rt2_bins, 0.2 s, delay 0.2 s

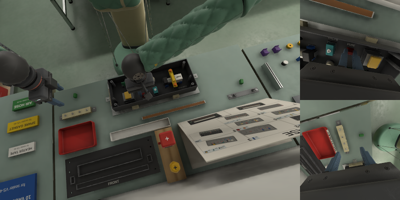R 753 -163 149, 0 0 -100, -97 -23 0, 60. L 711 160 37, 5 2 -100, 23 -97 0, 15. Camera 975 241 665, -34 -7 -94, 1 100 -8

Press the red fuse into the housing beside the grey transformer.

0 128 128 128 128 128 128 116 128 128 128 128 129 128 191
